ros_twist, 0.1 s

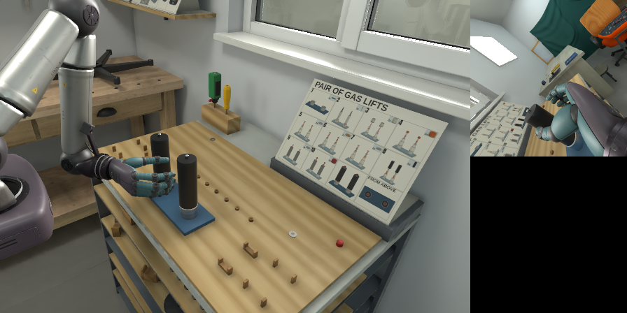R 409 -81 187, 94 -33 -3, -33 -94 -1, 61, tips 15 9 125, 21 85 125, 4 85 125, -13 85 122, -28 87 109. Base. Camera 101 -680 629, 57 64 -52, 77 -64 5

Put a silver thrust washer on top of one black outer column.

twist: {linear: {x: -0.001, y: 0.003, z: 0.004}, angular: {x: 0.00, y: 0.00, z: 0.00}}
gripper: {position: 0.061}
thumb: {thumb_x: 0.000, thumb_y: 0.000, thumb_z: 0.000}
index: {index_x: 0.000, index_y: 0.000, index_z: 0.000}
middle: {middle_x: 0.000, middle_y: 0.000, middle_z: 0.000}
ring: {ring_x: 0.000, ring_y: 0.000, ring_z: 0.000}
little: {little_x: 0.000, little_y: 0.000, little_z: 0.000}
cmd_vel: {linear: {x: 0.000, y: 0.000}, angular: {z: 0.00}}
